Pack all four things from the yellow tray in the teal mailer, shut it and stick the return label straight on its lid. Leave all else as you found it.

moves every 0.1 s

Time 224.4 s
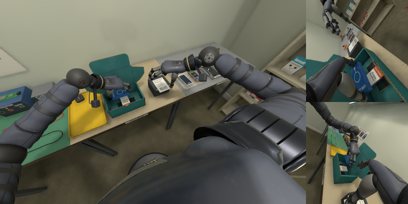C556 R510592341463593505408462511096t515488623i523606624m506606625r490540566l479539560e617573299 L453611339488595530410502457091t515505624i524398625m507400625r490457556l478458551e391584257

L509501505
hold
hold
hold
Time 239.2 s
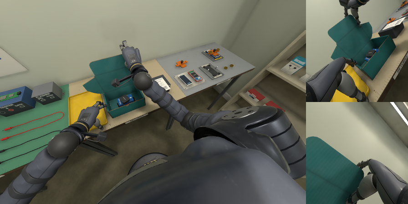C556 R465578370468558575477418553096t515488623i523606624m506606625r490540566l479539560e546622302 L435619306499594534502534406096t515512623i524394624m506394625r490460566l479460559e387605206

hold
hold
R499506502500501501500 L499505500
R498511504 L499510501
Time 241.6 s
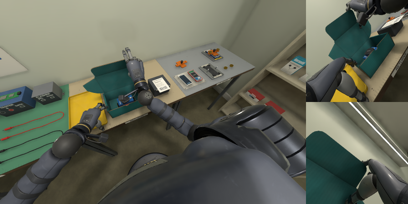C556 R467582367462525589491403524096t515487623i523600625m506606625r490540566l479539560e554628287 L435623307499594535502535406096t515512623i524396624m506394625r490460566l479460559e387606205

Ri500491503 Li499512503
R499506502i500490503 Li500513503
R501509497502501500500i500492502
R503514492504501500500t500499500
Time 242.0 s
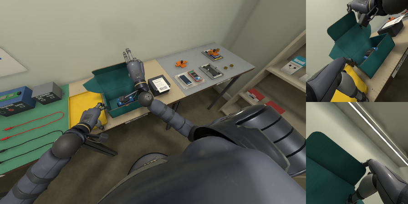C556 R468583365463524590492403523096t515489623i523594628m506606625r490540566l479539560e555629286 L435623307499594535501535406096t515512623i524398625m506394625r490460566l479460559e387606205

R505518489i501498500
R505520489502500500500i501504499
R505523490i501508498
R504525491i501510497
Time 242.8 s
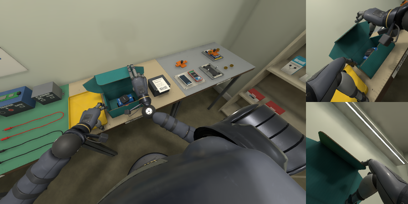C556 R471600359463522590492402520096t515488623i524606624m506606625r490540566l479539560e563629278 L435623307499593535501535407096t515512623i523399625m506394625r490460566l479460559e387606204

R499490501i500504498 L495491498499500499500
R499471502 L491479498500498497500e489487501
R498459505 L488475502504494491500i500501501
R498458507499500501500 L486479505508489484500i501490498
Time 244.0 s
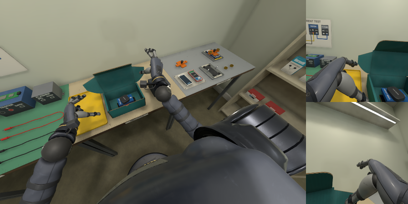C556 R488584370438532572535430562096t515488623i523605624m506606625r490540566l479539560e564629279 L421607316530559575571538441096t515512623i524398625m506394625r490460566l479460559e404618193

R506513507482496521500e496502495 L490494512511485480500
R501515506482496521500e493503494 L490494513512485479500
R498517505482497521500e490503493 L491495515512485479500
R495518504483497521500e490503493 L492496519511485479500e554518525
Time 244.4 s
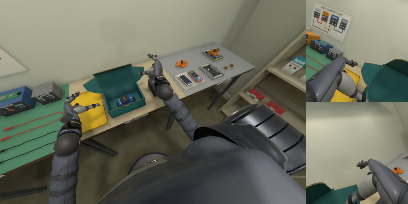C556 R488590371426529561547458577096t515488623i523605624m506606625r490540566l479539560e562630276 L417604322527539588589523462096t515512623i524398625m506394625r490460566l479460559e425628198

R492521502483496521500e492503493 L496498528511485480500e549513536
R490524500483496520500e499501496 L499500536511486481500e541508542
R488524498485497517500e499501495 L505500536508490486500e527502538
R487523496489498512500e498501494 L509499529504495493500e512499529
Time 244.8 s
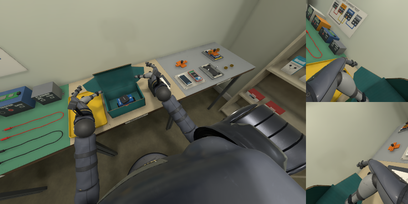C556 R483600371415519550550496586096t515488623i523605624m506606625r490540566l479539560e560631274 L417602337517518597598501482096t515512623i524398625m506394625r490460566l479460559e442632214

R491514495494498507500e499501496 L506499516e503499516
Re501500499 L502500505500499499500e500500505
R500500499500500500500
L500500499500500500500
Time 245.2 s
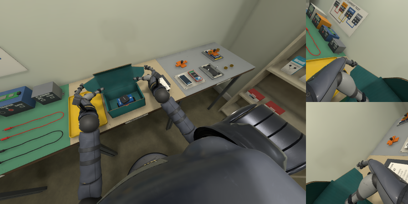C556 R481602370414517549549500587096t515488623i523605624m506606625r490540566l479539560e559631273 L418602340516518597599500484096t515512623i524398625m506394625r490460566l479460559e443632218

hold
hold
hold
hold
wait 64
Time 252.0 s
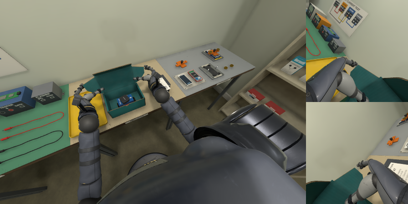C556 R481602370414517549549500587096t515488623i523605624m506606625r490540566l479539560e559631272 L418602340516517597599500484096t515512623i524398625m506394625r490460566l479460559e442632218

R494499498e499500503 L505500502e501500502
R489499496e498500504 L509500504e501500503
R491500493e500500502 L511500502e500500501
R495501489500499500500e504500498 L511499497e497500497
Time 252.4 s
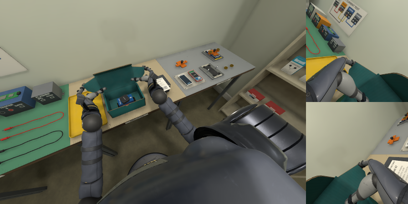C556 R478602368414517549549500587096t515488623i523605624m506606625r490540566l479539560e559631273 L421602340516518597599500484096t515512623i524397625m506394625r490460566l479460559e443632219

R499500485e506500493 L513499492500501500500e492500491
R502499482500498500500 L514500488500502500500i500497499e488500487
R501500478 L517500485e487500485
R499500475500497500500 L519500484500503500500e485499484
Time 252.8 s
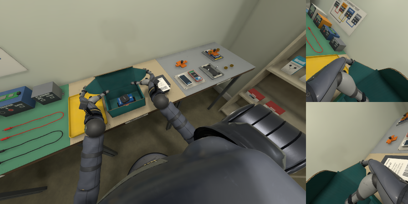C556 R479602360413517547548500588096t515488623i523610622m506606625r490540566l479539560e562631269 L427602335517518597598500482096t515512623i523390622m506394625r490460566l479460559e438632214

R496499472500493500500i501494503 L523499484500507500500e479497483
R495499472500488500500i501493503 L525499486500512501500i500505502e477496483
R494500474500484500500i501493502 L524500489500516501500e473495484
R493501478500482500500 L521501491500518500500i500505502e467492486
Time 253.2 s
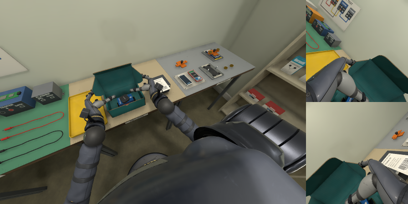C556 R477602348406517531531500595096t515488623i524605624m506606625r490540566l479539560e572628268 L438602329535518592594500465096t515512623i523393624m506394625r490460566l479460559e429630207

R493500484500482500500i500497501 L516501495500518500500e461488491
R495500491500481500500i500496501 L509500498499518500500e454483497
R507498508496482497500i500495502e544465548 L489497500495518499500i501504501e434469501
R520495526492483493500i500494502e548450558 L468495501490517497500e417450502
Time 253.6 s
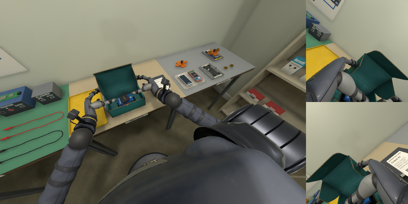C556 R478602347402521505506504600096t515488623i524603625m506606625r490540566l479539560e589619282 L438602328557521579581497442096t515512623i524396625m506393625r490460566l479460559e409622205

R523491535490484492500i499495501e547433565 L456492504487515497500
R520489538489486492500 L456490508486514497500
R513486538489488492500i499502500 L462486514487512497500i500498499
R504483537490490492500i500506499 L470483520488510497500i499497499
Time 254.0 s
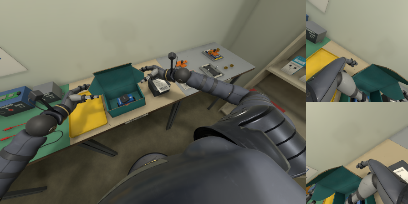C556 R485597362407531482487519597096t515488623i523601626m506606625r490540566l479539560e604588308 L422597332572531562569481430096t515512623i524396624m506394625r490460566l479460559e379595208

R492484530492492493500i500506499 L484484525489509498500
R481488519493492494500 L497487527491508498500
R472492504494494496500 L514492524493506498500
R468495492i500502499 L526496520
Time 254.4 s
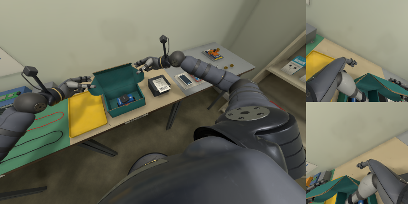C556 R476593367412535470480529593096t515488623i523604625m506606625r490540566l479539560e595583320 L423593342579536550560471426096t515512623i523394624m506393625r490460566l479460559e375585222

R470499484499500499500 L532498514
R473499481 L532499509499500500500e510508521
R479499483 L526500505
R486499486 L519499503
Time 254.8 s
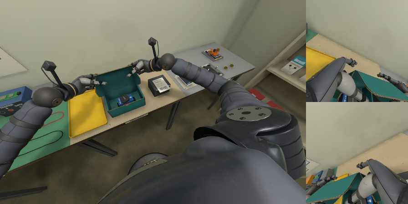C556 R466593361412536470480530593096t515488623i523602625m506606625r490540566l479539560e587589323 L435593346579536550560470426096t515512623i523394624m506394625r490460565l479460559e379588232

R492500492 L511500501r500500501
hold
hold
hold
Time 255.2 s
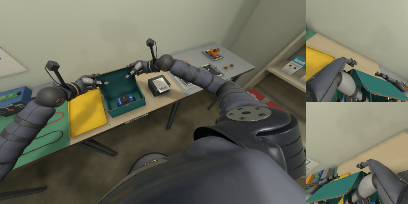C556 R465593359412536470480530593096t515488623i523602625m506606625r490540566l479539560e585590323 L436593346579536550560470426096t515512623i523394624m506393625r490460566l479460559e380589233

R504502492504500502500 L506502494505500502500
R508504485508501504500 L510504487509501504500
R510506481511501506500 L512506483512501505500
R508507481513500506500 L511507483513500505500
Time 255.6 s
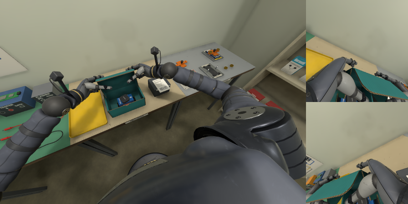C556 R467594355410534474480519596096t515488623i523602625m506606625r490540566l479539560e590592319 L439594342577535553561481423096t515512623i523394624m506393625r490460566l479460559e381594228

R508510482513500506500r500501500 L510510482513500505500l500501500
R508511482512500506500 L509511482513500506500
R508513481512500506500i501505499 L509512482512500506500
R507514482511500506500i501505498 L508513482511500505500
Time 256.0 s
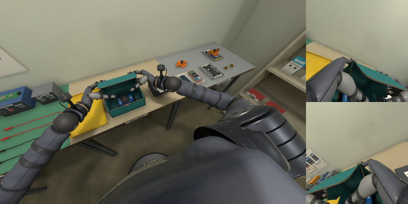C556 R471599347407530481479497598096t515488623i524605624m506606625r490541566l479539560e595599308 L443599334574531559562503421096t515512623i523394624m506393625r490460566l479461559e386603218

R508516483509500505500 L507515483510500504500
R508516485508500504500r500499501 L506516485509500503500r499500501
R507515488506500503500i500499501 L505515487506500502500
R506512491503500502500 L504513490503500501500
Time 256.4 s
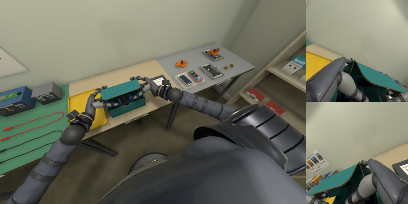C556 R474605341405527484479486597096t515488623i524607624m506607625r490540566l479539560e598605296 L445605328573528563561515422096t515512623i524393624m507393625r489460567l479461559e392611208

R503508496i499498501 L502508495
R501503499
R500501500500501500500 Li500501500m499502501r501500500
hold
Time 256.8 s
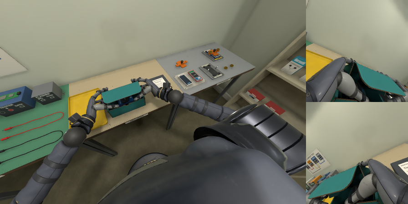C556 R475606341405527484480485597096t515488623i524607624m507607625r490540566l479539560e599606294 L446606327573527563561515422096t515512623i524395624m507393625r490460566l479461559e394612205

R500500499500500500500
Ri499498501 Li500499500
Rm499499500
Rm499498500 L499500499t500496501i500508502
L491496498499500500500t500488502i500517502m499501500e486487499
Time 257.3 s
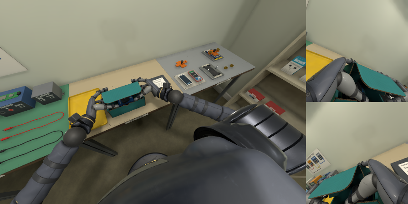C556 R475606340405527484479485597096t515488623i523605624m506607625r490540566l479539560e599606294 L445606327573527563561515422096t515511623i524396624m507393625r490460566l479461559e394612205

Ri500499500 L482493496497501501500t500489501e476476498
L476491495497502501500t500487500i500511500
L477490495496502501500t500490500i500503500
Ri500501500 L480487496493504502500t500496500i500503500
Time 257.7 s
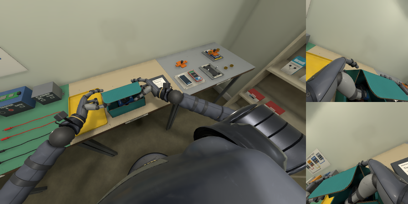C556 R475606340405527484479485597096t515488623i523604624m506607625r490540566l479539560e599606294 L437603325574531560559512420078t515496624i523412626m506394625r490460566l479461559e384601204

Rm500498500r501500500 L484483497489506504500t500495500m500503500r500500499
Ri500501500 L488480499486507505500t501485500i500507500m500509501r500500498l500499499e468441515
L493478500483508506500t500498500i500501500m500507500r499500500l500500501e476445519
Rr500501500 L501479501482509505500m500511500l500500501
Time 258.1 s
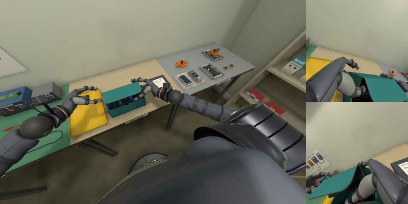C556 R475606340405527484479485597096t515488623i523606624m506606625r491540566l479539560e599606294 L432596324576546545551499414062t516486625i523417626m506401626r490460565l479461559e371578210

L508481503483509505500m500511500r500500501
Ri501499500m500498501 L515487504488507503500m500511500
Rr499500500 L519494505494504502500t500488499i500506500m500502500r500500498l501500499
L522500505497502501500t500501500i500499500m500501500r500500499l501500500
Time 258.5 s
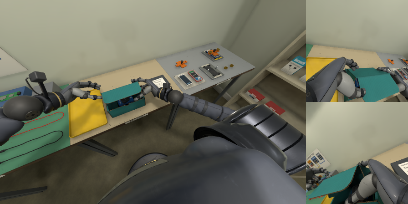C556 R475607340405527484479485597096t515488623i524605624m507606625r491541566l479539560e599606294 L437591324577557528543486411060t515490625i523416626m506412626r490460566l479461560e369570220

Ri500501500 L522501505498501501500t500503500m500502500r500499500
L518504501r500500501
L513507496499500500500
L507506495
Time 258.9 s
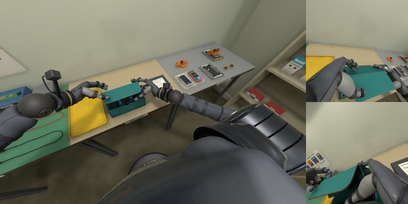C556 R475607340405527484480485597096t515488623i524607624m507606626r490541566l479539560e599606293 L445593325577558526542484411063t515492625i524414626m506414626r490460566l479461560e370572225

hold
Ri499499500m499499500r500499501
hold
R500500500t500502501i499497501
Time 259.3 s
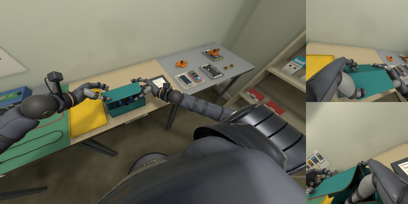C556 R475607340405527484480485597096t515488623i523605624m506606625r490540566l479539560e599606294 L446594324577558526542484411063t515492625i524414626m506413626r490460566l479461560e371573225

R514499505t500510501i500490501m500499500 L501503498505501503500
R531497512t500511501i500484501m500499500 L502506497511501507500m501501499
R543495516t500513500m499500500r500501500 L503507496515501509500
R547495516502501500500t500512500i500489500m500501500 L503508496516501510500
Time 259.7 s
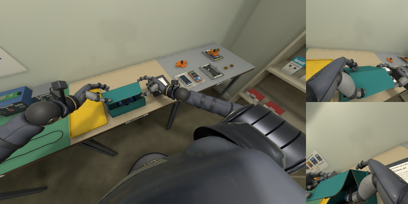C556 R486606345405527484480485597084t515500624i523591625m506606625r490540566l479539560e608596294 L446596324572561533541500409063t516492625i524414626m507414625r490460566l479461560e371576223

R545497510507502497500t500513500i500488500 L501510498517500510500e505519487
R543500502513503495500t500515500i500488500 L500511499518500509500t499500500
R539502495518503493500t500515500i500489500 L499513502514499508500i500499500m499501501
R535504491521504492500t500512500i500488500 L498514505509499506500t499496500i500501500m499502501r500500499l500500499
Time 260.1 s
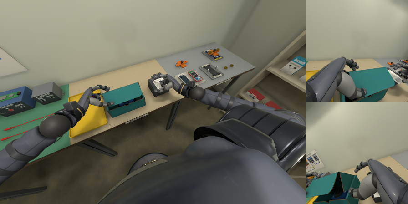C556 R505605347407535493481470593060t515517624i523577625m506607625r490540566l479539560e619586284 L446600324564560547539526412064t516493625i524414626m507414625r490460566l479461560e374585218

R533505490522505492500t500509500i500495500 L496514509503499503500t499491500i500503500m499504500r500500497l500500498
R533506489521505492500t500501500i500495500 L494513512497499500500t499487499i500505500m499506499l501500497
R532506489521505492500t500501500i500497500 L493513515490499498500t499489499r500500497
R530507491521505492500t500501500e496510452 L493513516486499496500i500503500r500500497l501500497
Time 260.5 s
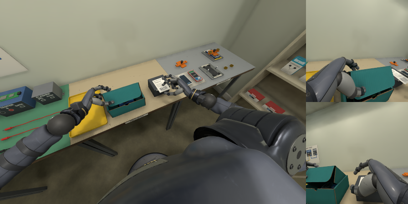C556 R519608343412546513482444581050t515523624i523569626m506607625r490540566l479539560e621587264 L444604329563562546540524412056t517488624i524418626m507415625r490460563l479461557e375586221

R525510494521505492500 L493512514484499496500t499496500r500500497
R519514496520504492500t500502500m500499500 L493510512485499497500t499497500i500500499r500500497l500500498
R509518500518504493500t500500499i500498499m500498500 L495507508490499498500t500498500i500498500m499504501r500499498l500499499
R500521505517504494500t501510497i500493498m500492501r500500498l500501498 Lr500498500
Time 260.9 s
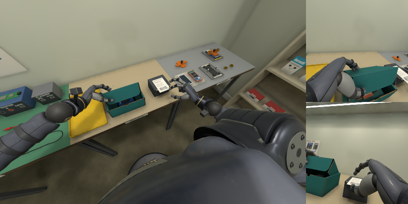C556 R528614342419549533480424562046t515525624i523567625m506606625r490540566l479539560e615595248 L442607333566566535541507409059t516491624i524418625m507415625r490460560l479461554e373580228

R492521507514503495500t500501500i501500500m500494500r500500499l500500499 L498504501t500497500m499503501r500499501l500499501
R489520508511502496500m500489500 L499504501498500500500i500499500r500500502l500500502
R492513506506501497500i500504501m500489499r500500501l500500501 Lr500500502e499495503
R497505503m500489500 Lr500500502l500501502
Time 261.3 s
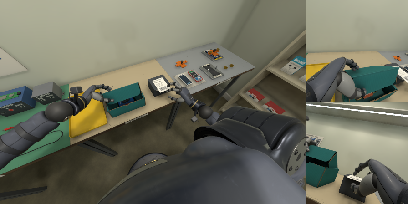C556 R525621345423547544477416549038t515527624i524567625m506594625r490540565l479539559e607605247 L442607333566567534541506409062t516492625i524416626m508414625r490459562l479460556e373579228

Rm500488500 Lt499496500r500500502
R500500500500500500500m500488500
Rm500488500 Lt499497500l500500501
Rm500488500 Lr500500501
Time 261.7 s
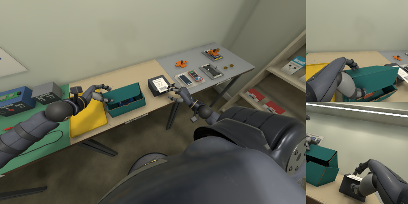C556 R525621345423547544476416549032t515526624i524567625m506579625r490540566l479539560e607606247 L442607333566567534541506409062t516492625i524416626m508414626r490459564l478461557e373578228

Rt500498500m500488500
Rt501513497i499494499m500496499r500500499l500500499
Rt499500500i501500500m500496500r500499500l501500500 L499504500
Rt500506499i500497500m500496499r500500499l500500499 L499506498501499501500l501500501
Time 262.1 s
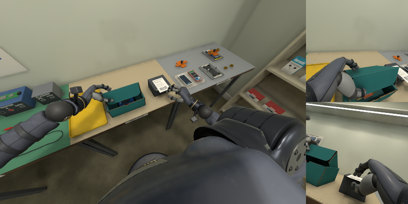C556 R525621345423547544477416549019t516532623i523564625m506570625r490540566l479539559e607606247 L442607333566567534541506409062t516493625i524416626m508414626r490459564l478461558e373578228

Rt499494501i501503500m500498500r500500501l501500500 L500509497503499502500
Ri500502500 L500511496505500502500
Rl500500501 L501512496506500503500
L501512496506499503500
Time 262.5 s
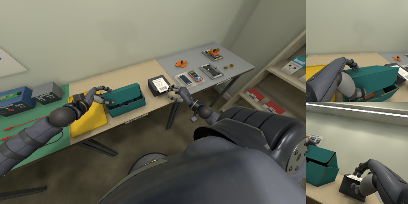C556 R525621345423547544477416549025t515527624i524567625m506568625r490540566l479539559e607605247 L443609331564566540541515410063t517493625i524416626m508413626r490459565l479461559e374583225

L501512496506499503500
L501512495505500503500t499495500
L501511496503500502500t499494500l500500499
L500509497502500501500t499493500i500501500m498507500r500500499
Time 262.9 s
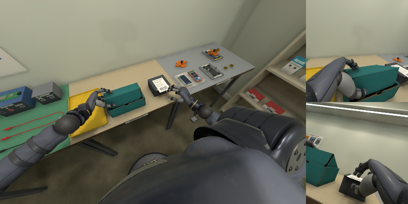C556 R525621345423547544477416549026t515527624i524567625m506568625r490540566l478539560e607605247 L443612330561565546540526412064t516493625i524416626m508411626r490459565l479461559e376589221

L500508497t499490500i500503500m498509499r499500497l500500498
Ll500500497
Lr500500497
Lt500494500i500499500m498510500r500499497l500499498
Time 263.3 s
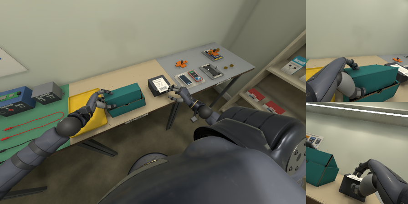C556 R525621345423547544477416549026t515527624i524567625m506568625r490540566l478539560e607605247 L444613329560564548540528412061t516490625i524419626m509410626r490459561l479461556e377591219

Lt500496500m498509500r500499498
R499501502 L499504500497499500500i500498500m498508500r500499500
R496501507 L500504500494499502500t499502500i500494500m498503500r500500502l501500502
R494501512 L502505498491499504500t499509500i500489500m498497500r500501505l500500502
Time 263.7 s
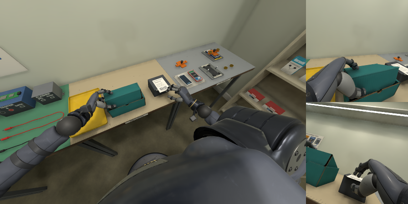C556 R524622347423547544477416549026t515527624i524567625m506568625r490540566l478539560e606606249 L444613329558567546540525412067t515493625i524414626m509408626r490459561l479460556e377590221

R494501514 L503506496490498505500t500511500i500488500m498495500r500501505
R494501513 L503505495490498506500t500509500m498496500r500501503l500500502
R494501511 L503506494491498508500t500504500m497499500r500500502
R495501511 L504508494492497509500m496502500e501495515
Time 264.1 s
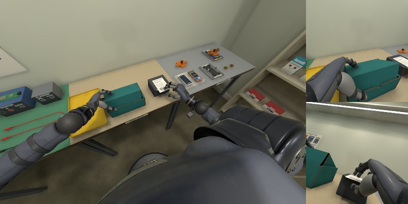C556 R521622352423547544477416549026t515527624i524567625m506568625r490540566l478539560e605608254 L445614327551576540540520411087t515503625i524404626m510398625r490460565l478460558e376587225

R495501511 L504512493494497509500m496505501l500500501
R495501510 L503512494497498509500m495508501
R497500505 L502514495498498509500m495510501
L501514497500498508500m495511501
